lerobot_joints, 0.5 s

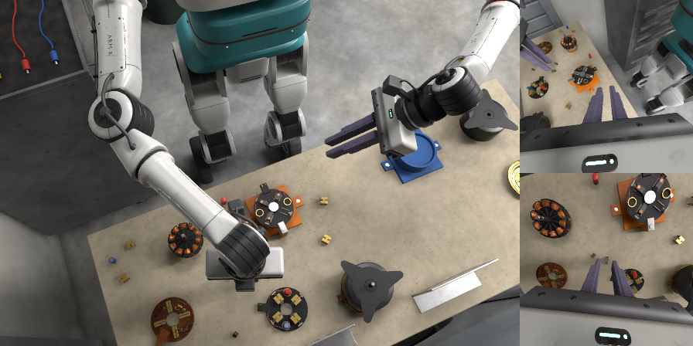R joints 79 16 -72 48 -107 94 -135, 617 -180 912, -1 0 -100, 28 96 0, 26. L joints 85 45 -84 97 -60 70 -59, 438 62 1002, -17 -62 -77, -96 27 0, 17. Torso joints 382. Base. Camera 747 -206 1788, -35 13 -93, 30 95 1
{"right_j1.pos": 79.2, "right_j2.pos": 16.3, "right_j3.pos": -71.8, "right_j4.pos": 47.7, "right_j5.pos": -107.4, "right_j6.pos": 94.3, "right_j7.pos": -134.7, "right_grip.pos": 20, "left_j1.pos": 85.0, "left_j2.pos": 44.9, "left_j3.pos": -84.3, "left_j4.pos": 97.3, "left_j5.pos": -59.9, "left_j6.pos": 69.5, "left_j7.pos": -58.8, "left_grip.pos": 13, "t1.pos": 381.9, "forward.pos": 0.0, "left.pos": 0.0, "turn_left.pos": 0.0}

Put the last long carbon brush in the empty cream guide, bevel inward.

{"right_j1.pos": 78.0, "right_j2.pos": 16.3, "right_j3.pos": -72.3, "right_j4.pos": 48.1, "right_j5.pos": -107.9, "right_j6.pos": 92.6, "right_j7.pos": -135.4, "right_grip.pos": 20, "left_j1.pos": 85.0, "left_j2.pos": 44.9, "left_j3.pos": -84.3, "left_j4.pos": 97.3, "left_j5.pos": -59.9, "left_j6.pos": 69.6, "left_j7.pos": -58.8, "left_grip.pos": 13, "t1.pos": 381.9, "forward.pos": 0.2, "left.pos": 0.0, "turn_left.pos": 0.0}
